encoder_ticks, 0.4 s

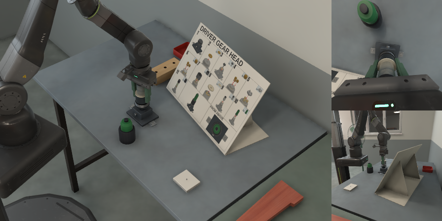R joints 24 42 97 0 41 -21, 444 -247 878, 1 -1 -100, 5 100 -1, 46. Torso joints 470. Base. Camera -607 -1080 2022, 61 42 -67, 57 -82 0
2326,2521,3152,2045,2513,1804,46,470,0,0,2048

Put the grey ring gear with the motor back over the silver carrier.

2325,2526,3154,2045,2506,1804,36,470,0,0,2048
